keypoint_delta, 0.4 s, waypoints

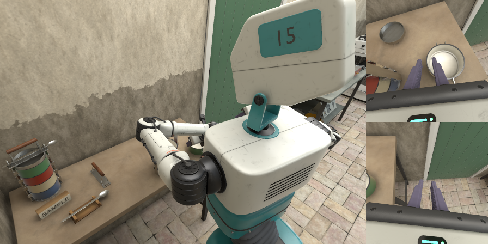R 352 677 1043, -30 75 59, 89 0 45, 22. L 62 752 884, -32 77 56, 87 0 50, 28. Base. Camera 831, 1 57 82, 100 -2 0

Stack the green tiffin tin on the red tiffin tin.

R500500500 L490538515502500500501500501 B500500500
